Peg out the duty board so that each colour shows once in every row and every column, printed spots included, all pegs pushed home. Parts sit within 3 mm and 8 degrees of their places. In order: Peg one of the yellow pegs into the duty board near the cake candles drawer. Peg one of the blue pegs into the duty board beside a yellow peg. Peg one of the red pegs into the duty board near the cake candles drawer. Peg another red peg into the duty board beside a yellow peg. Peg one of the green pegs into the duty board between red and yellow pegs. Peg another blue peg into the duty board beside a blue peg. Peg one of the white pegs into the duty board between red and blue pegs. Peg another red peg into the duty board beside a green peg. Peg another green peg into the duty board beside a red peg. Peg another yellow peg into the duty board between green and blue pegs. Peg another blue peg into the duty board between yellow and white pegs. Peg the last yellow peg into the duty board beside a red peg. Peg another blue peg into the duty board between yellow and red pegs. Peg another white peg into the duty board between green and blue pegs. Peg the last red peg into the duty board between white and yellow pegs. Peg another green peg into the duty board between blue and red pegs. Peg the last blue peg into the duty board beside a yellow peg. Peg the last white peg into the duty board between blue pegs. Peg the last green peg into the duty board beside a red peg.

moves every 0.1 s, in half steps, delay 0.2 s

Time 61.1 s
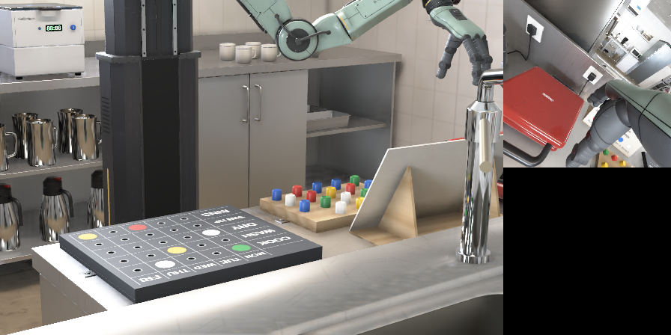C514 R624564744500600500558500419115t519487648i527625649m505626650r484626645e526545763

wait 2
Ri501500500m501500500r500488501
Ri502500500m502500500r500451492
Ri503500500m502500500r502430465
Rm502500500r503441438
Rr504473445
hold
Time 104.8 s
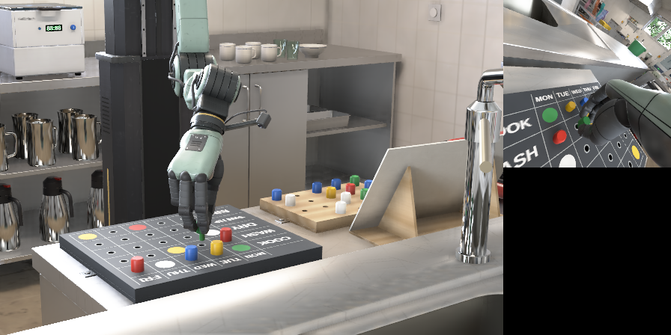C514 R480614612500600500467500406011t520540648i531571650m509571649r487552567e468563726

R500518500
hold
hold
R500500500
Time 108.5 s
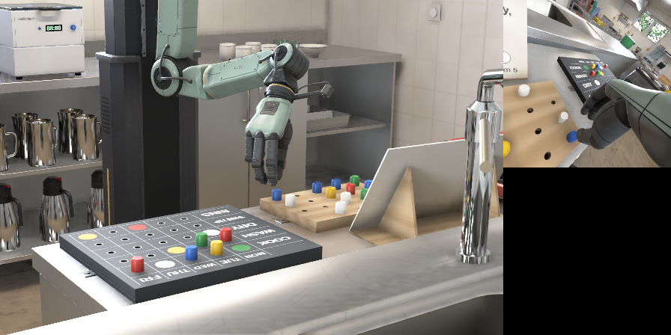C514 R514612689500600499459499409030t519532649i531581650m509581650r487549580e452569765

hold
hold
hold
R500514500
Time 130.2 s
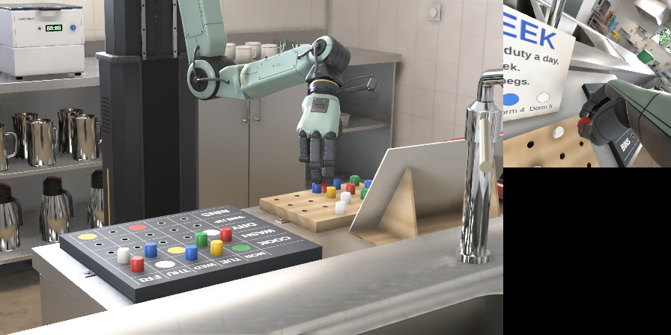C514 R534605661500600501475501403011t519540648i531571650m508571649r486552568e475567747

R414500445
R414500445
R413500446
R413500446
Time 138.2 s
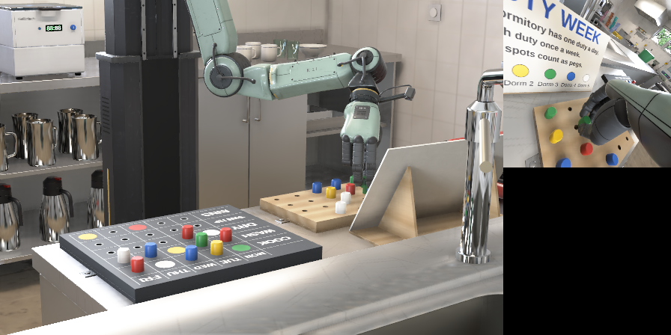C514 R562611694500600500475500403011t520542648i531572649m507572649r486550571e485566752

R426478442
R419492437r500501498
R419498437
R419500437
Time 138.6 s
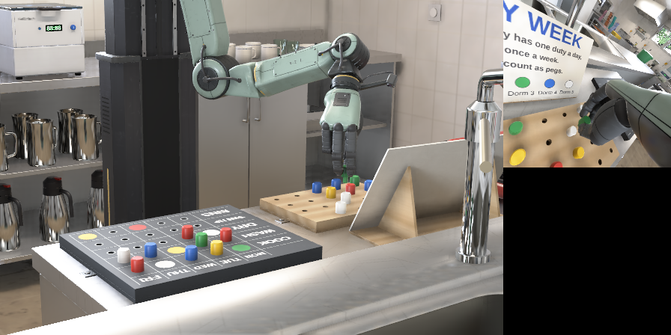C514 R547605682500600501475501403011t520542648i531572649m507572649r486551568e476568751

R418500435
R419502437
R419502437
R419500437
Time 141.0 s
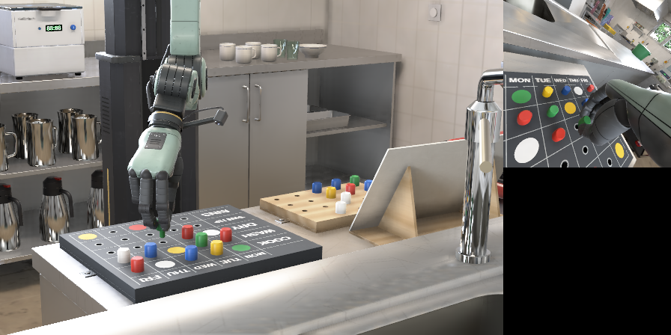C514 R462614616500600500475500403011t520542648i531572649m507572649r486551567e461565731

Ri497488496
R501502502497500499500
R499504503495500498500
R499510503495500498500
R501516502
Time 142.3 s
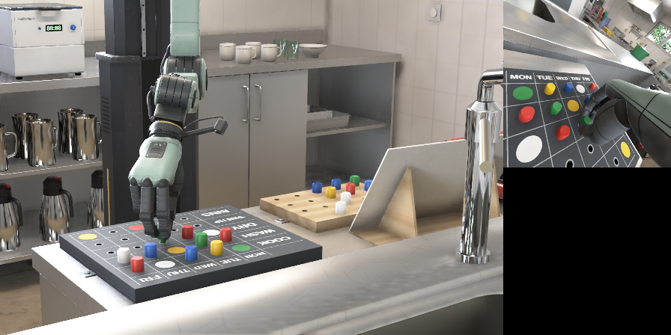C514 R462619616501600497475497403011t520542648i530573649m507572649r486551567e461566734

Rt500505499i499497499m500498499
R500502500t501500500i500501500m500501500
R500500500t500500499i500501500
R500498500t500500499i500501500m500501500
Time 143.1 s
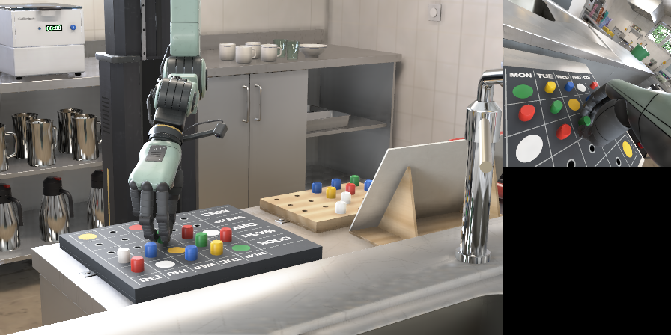C514 R462619616501600497475497403017t520538648i531575650m507574649r486551567e461566734

R520462519i500503500m501505500r500499506
R541464540t500498500m501501500r500499507
R561476559r500499506
R572488572t500499500r500499505
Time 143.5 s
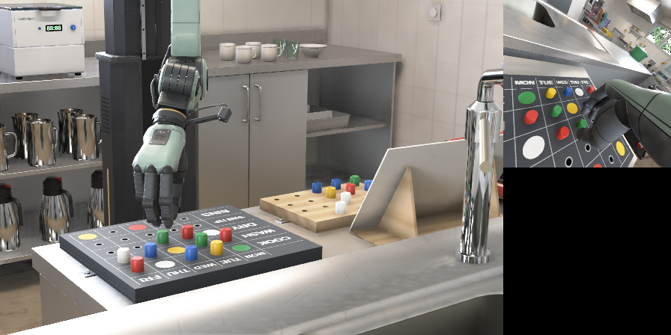C514 R467611620501600497475497403029t520533649i531581650m508581649r486550574e462567738

R578496576
R578500576503500501500
R578502576r500500501
R578502576
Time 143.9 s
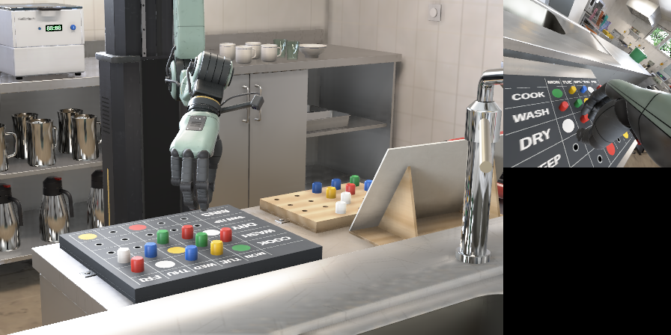C514 R483609637500600497475497403030t519532649i531581650m508581649r487549579e463569750

R579502578
R579502578504500498500
R578502576
R580502575504498500500
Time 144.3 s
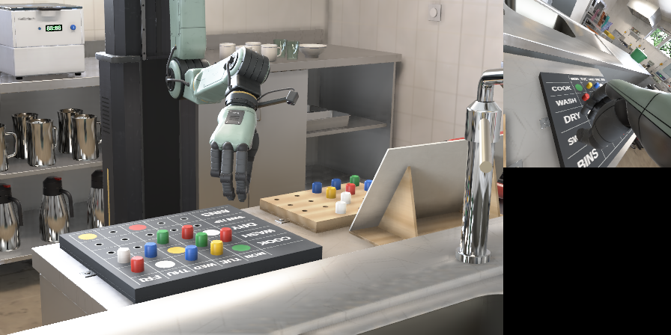C514 R501609654500600497474497403030t519532649i531581650m508581649r487549580e461569758

R580502575
R578502576
R579500578
R579500578
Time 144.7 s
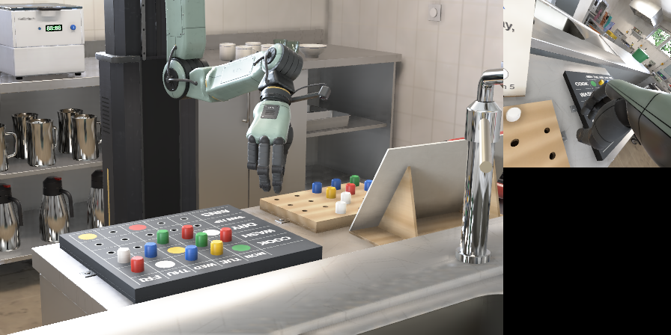C514 R518609670500600498475498403030t519532649i531581650m508581649r487549580e460569760

R579502578
R578504576504500500500
R572512568
R562520557
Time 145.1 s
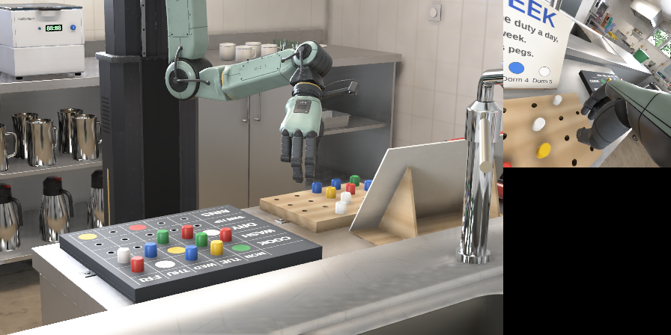C514 R535609688500600498475498403030t519532649i531581650m508581649r487549580e464569758

R543524539
R522524523
R509514509
hold
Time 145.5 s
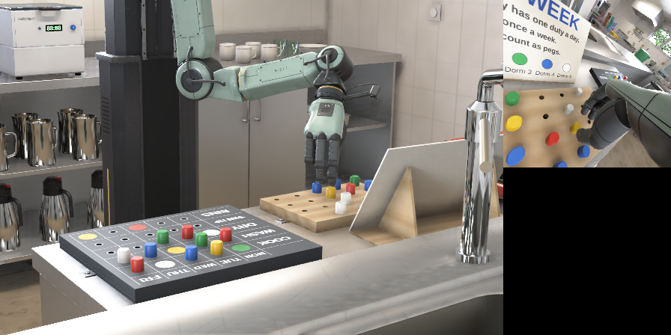C514 R545614697499600499475499403030t519532649i531581650m508581649r487549580e468569757

R502500499
hold
hold
hold
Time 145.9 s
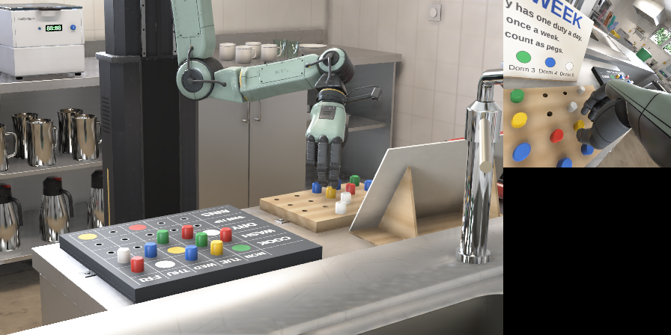C514 R545615697500600500475500403030t519532649i531581650m508581649r487549580e469569757

R500514500
R500526500t500501500i500499500m500499500
R500528500t500505500i500496500m500496500
R500522500
R498512501t500504500i500496500m500496500
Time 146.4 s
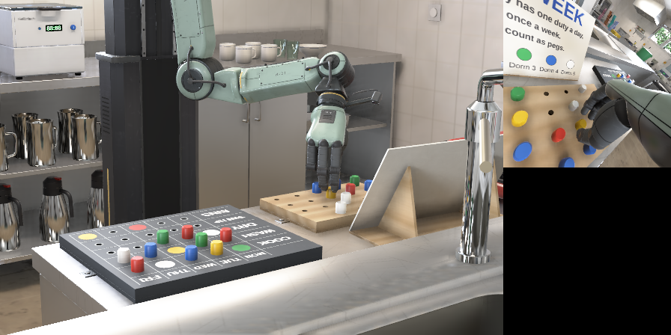C514 R545618697500600500475500403029t519532649i531580650m508580649r487549580e468569757

Rt500504500i500496500m500496500
R500500500i500496500m500496500
Rt500503499i500499500m500499500r500500499
Rt501511497i499495499m500496499r500500497
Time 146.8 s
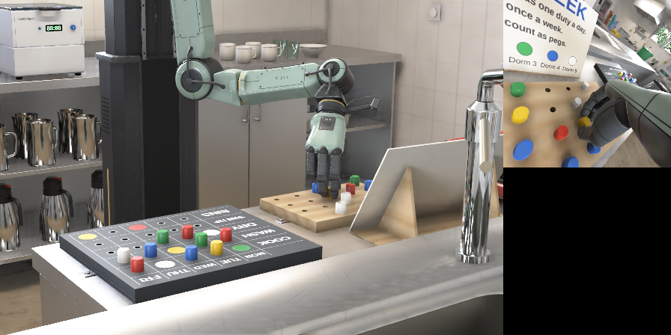C514 R545621697500600500475500403018t520538649i531575650m508575649r487549580e468569757

R500498500t501515495i499493497m500494497r500500496
R500492500i499493498
R500482500t501513496i499492497m499493497r500500497
R500468500r500500497
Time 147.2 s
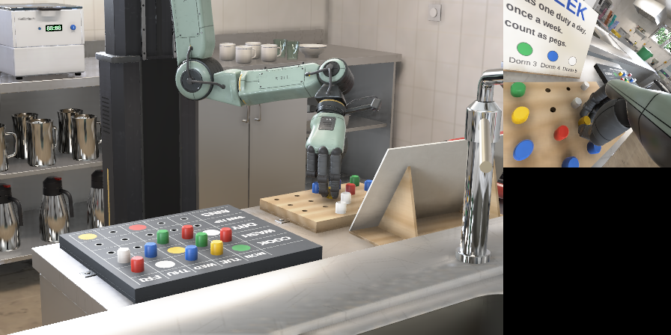C514 R545620697500600500475500403013t520541648i531573649m508573649r487549576e468569757

R496456497r500500497
R484450485t502514496m500494498r500501497
R468450469t502515496i498492498r500501497
R447462450t502516495m500493498r500501497
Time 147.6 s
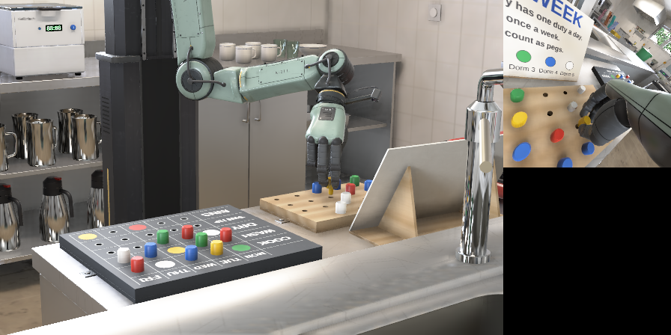C514 R544612696500600500475500403012t519541648i531573649m507572649r487549573e468569757

R433478434t502518494i498490497m500492497r500501497
R426492429500500500500t503518493i498489496m500491496
R425498429r500501498
R425500429r500501499
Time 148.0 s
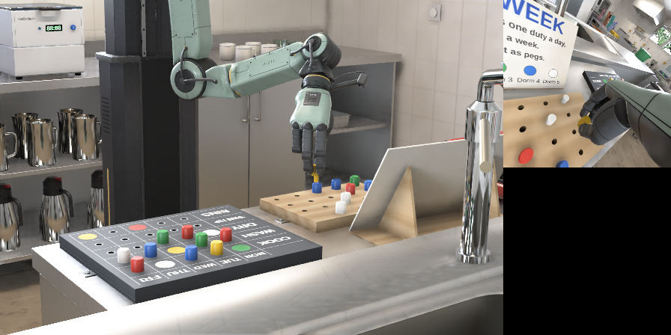C514 R532605684500600501475501403012t519542648i531573650m508573649r486550569e463569758

R424502428
R424500428
R424500428
R426500427
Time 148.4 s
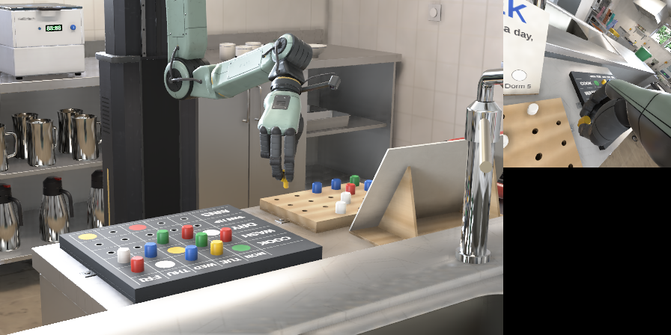C514 R515605669500600501475501403011t520542647i531573649m508572649r486551568e461569759

R426502427
R426502427
R425502429
R426500427
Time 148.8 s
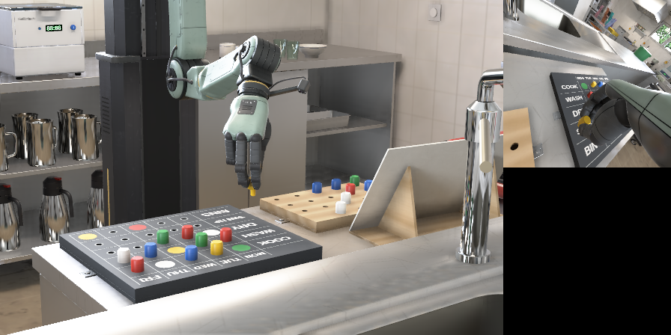C514 R498605653500600501475501403011t520542647i531573649m508572649r486551568e463569755

R426500427
R426500427
R426500427
R426500427
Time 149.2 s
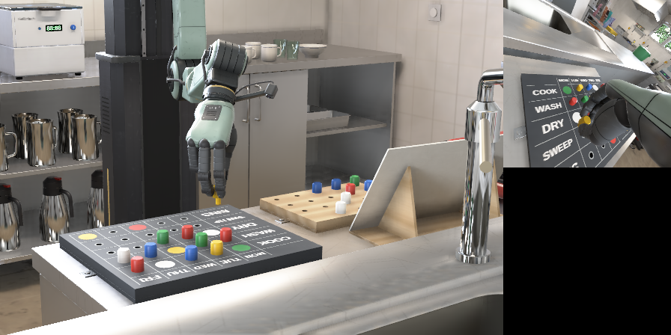C514 R482605637501600501475501403011t520542647i531573649m508572649r486551568e463568746

R424500428
R426504427
R427510430
R438522439
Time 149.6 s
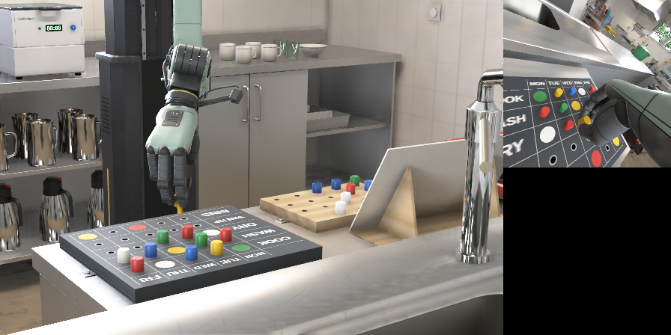C514 R465605621500600501475501403011t520542647i531573649m508572649r486551568e461566733

R451534452
R474538473
R490532489
R499518498
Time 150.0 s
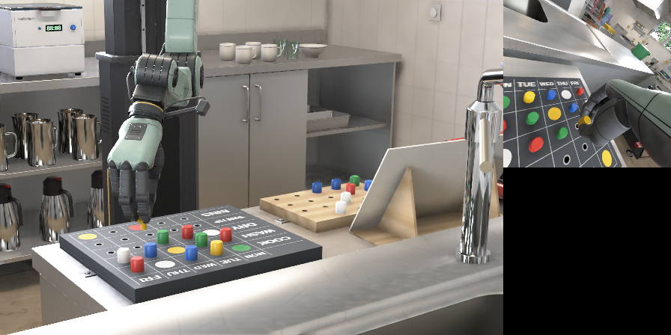C514 R452611609500600501475501403011t520542647i531573649m508572649r486551568e459563724

hold
hold
R502500499
Rt502518494i498489496
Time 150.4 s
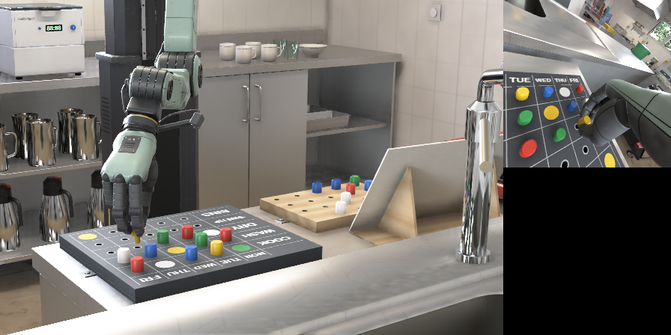C514 R451614608500600500475500403011t520542647i531573649m508572649r486551568e458563724

hold
R501502502498500501500
R499506503496500500500
R499512503496500500500
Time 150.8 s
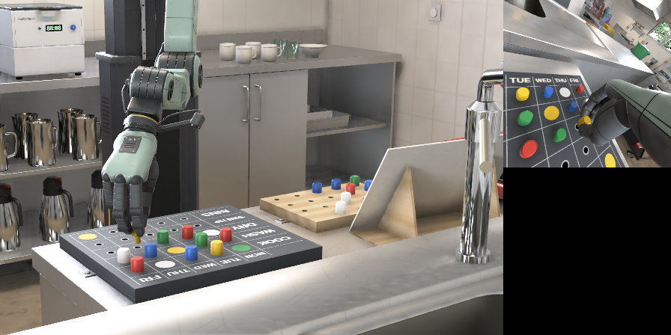C514 R451615608500600500475500403011t519542648i531573649m508572649r486551568e459563724

R501516502
R501516502
hold
hold
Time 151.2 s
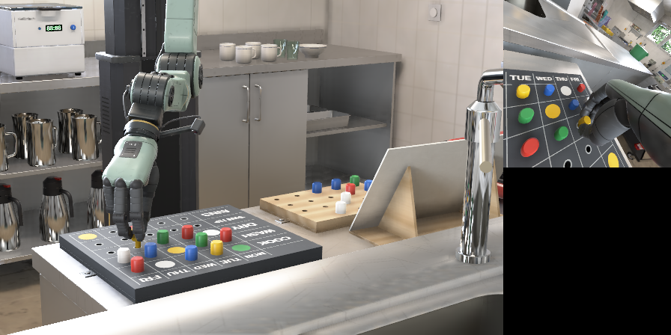C514 R451617608500600498475498403011t519542648i531573649m508572649r486551568e459563726

hold
R500508500
R500516500
R500518500
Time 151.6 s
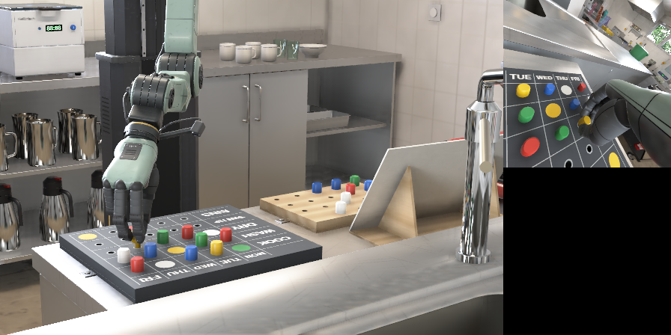C514 R451618608500600498475498403011t519542648i531573649m508572649r486551568e459563726

R500514500t502514496i499492497m500494497
R500504500t501505499i499497499m500498499
Rt501500500i500501500m500501500
R502500499t500499500
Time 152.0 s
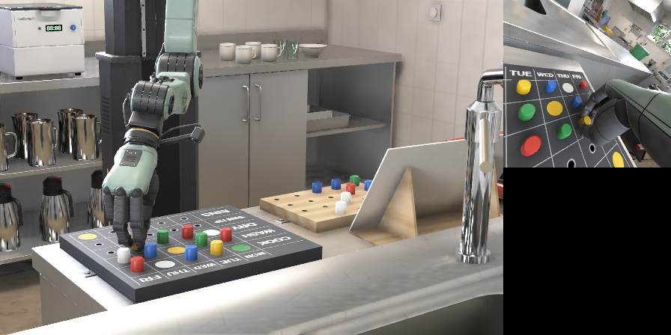C514 R451621608500600497475498403012t519541648i531573649m508572649r486551568e459563726

R502498499i500501500m500501500
R500494500t500500499i500501500m500501500
R500484500t500498499i500503500m500504500
R500472500t500494500i500506500m500507500r500499503
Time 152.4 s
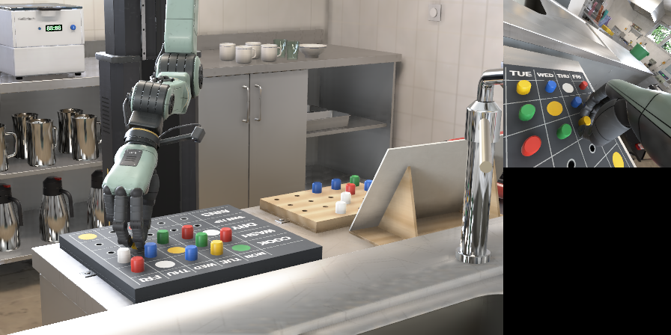C514 R451620608500600498475498403016t519539648i531575649m508574649r486551568e459564726

R504464503t500493501i500507500m500507501r500498507
R519462522i500503500m500504501r500497508
R538464544r500498507
R558476566r500499505
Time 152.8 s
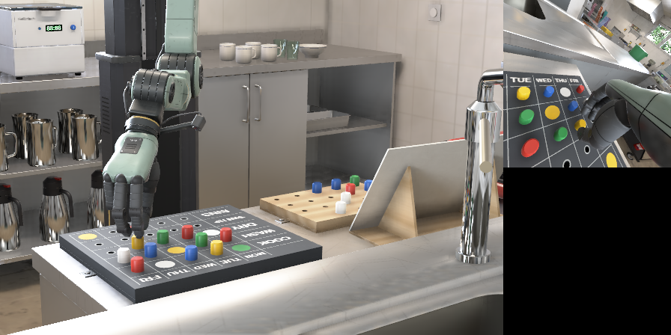C514 R453613610500600498475498403029t519533648i531581649m508581649r487549574e459564728

R569488580
R571496586
R573500585r500500501
R573504585
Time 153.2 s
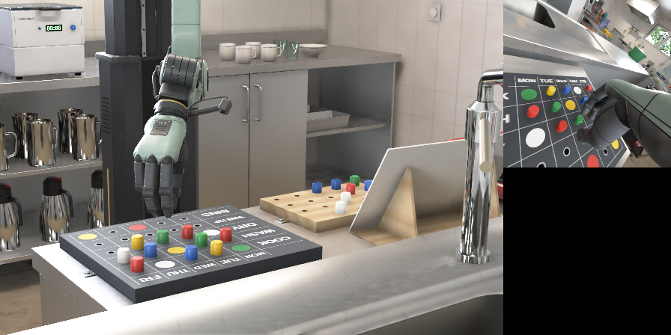C514 R467609627499600497475497403030t519532648i531580649m508581650r487548579e462568743

R575502584
R575502584504500498500
R573502585
R573502585
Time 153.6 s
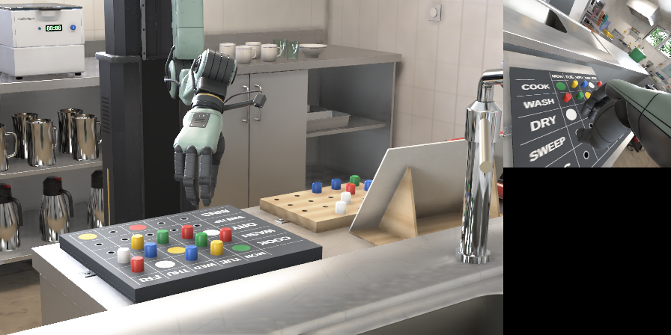C514 R484609645499600497475497403030t519532648i531580649m508581650r487548579e461569757

R573502585
R573502585
R575502584
R575502584504500500500
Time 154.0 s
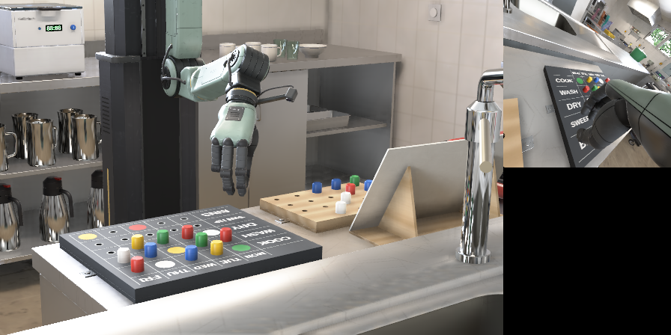C514 R500609664499600497475497403030t519532648i531580649m508581650r487548579e456569766

R575502584
R573502585504498498500
R573502585
R574502587
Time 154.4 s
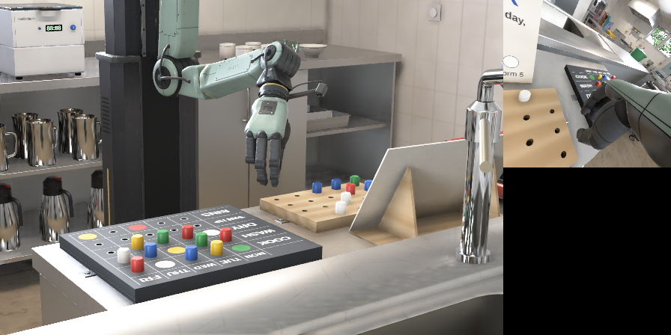C514 R516609682499600498475498403030t519532648i531580649m508581650r487548579e453569765

R573504585505500497500
R569510576
R559520565
R541524545
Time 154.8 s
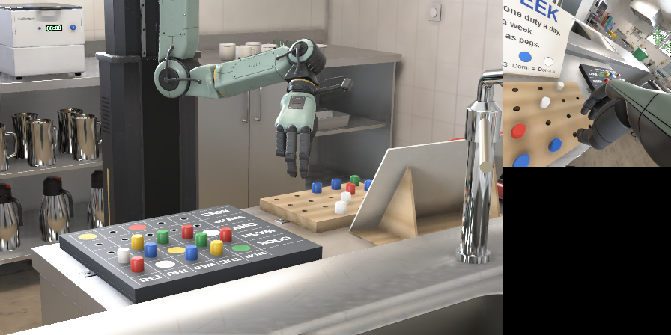C514 R532610700500600499475499403030t519532648i531580649m508581650r487548579e456569761

R521524526
R510516511
hold
hold
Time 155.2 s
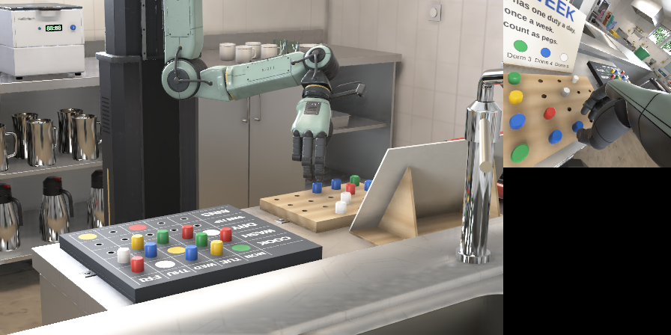C514 R538615707500600500475500403030t519532648i531580649m508581650r487548579e459569760

hold
R500514500
R500528500t500501500m500499500
R500528500t500504500i500497500m500495500
R500522500
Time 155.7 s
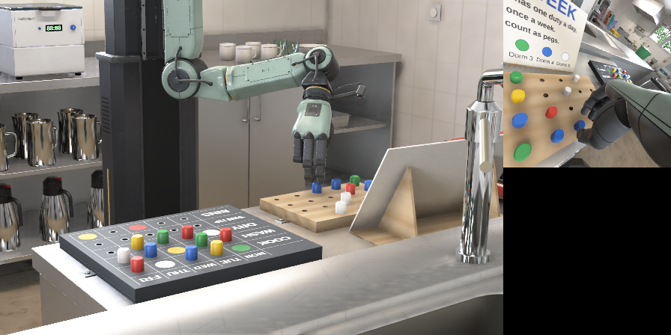C514 R538617707500600500475500403030t519532648i531580649m508581650r487548579e459569760

R498512501t500504500m500495500
Rt500503500i500497500m500495500
Rt500503500
Rt500503500i500497500m500496500
